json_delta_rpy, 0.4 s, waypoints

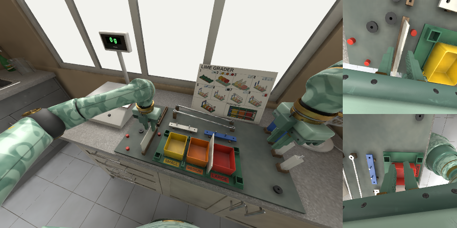R 342 -319 212, 0 0 -100, -100 0 0, 16. L 471 121 103, 0 0 -100, -26 -97 0, 26. Base. Camera 128 3 532, 72 3 -69, 4 -100 0

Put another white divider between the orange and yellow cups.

{"right": {"position": {"x": 0.1, "y": 0.0, "z": 0.0}}, "left": {"position": {"x": 0.2, "y": -0.1, "z": -12.9}, "rotation": {"roll": 0.0, "pitch": -0.1, "yaw": 0.0}}}
